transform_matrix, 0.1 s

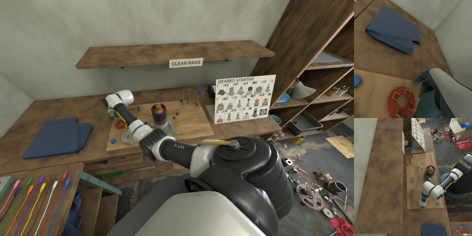R 662 -131 67, -1 -1 -100, 85 52 -2, 53, tips 15 0 125, 15 93 125, 6 43 74, -10 40 66, -22 39 60. Base. Head -44 49. Camera 63 -57 664, 45 -46 -76, -69 -72 2
matrix: -0.519 0.855 -0.012 0.662 0.855 0.519 -0.010 -0.131 -0.002 -0.016 -1.000 0.067; gripper: 0.053; thumb: 0.015 0.000 0.125; index: 0.015 0.093 0.125; middle: 0.006 0.043 0.074; ring: -0.010 0.040 0.066; little: -0.022 0.039 0.060
base: 0.000 0.000 0.000
head: -0.768 0.847

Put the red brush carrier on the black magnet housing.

matrix: -0.520 0.854 -0.004 0.662 0.854 0.520 -0.008 -0.133 -0.005 -0.008 -1.000 0.067; thumb: 0.015 0.000 0.124; index: 0.016 0.093 0.125; middle: 0.007 0.044 0.074; ring: -0.010 0.041 0.066; little: -0.021 0.039 0.060
head: -0.766 0.847
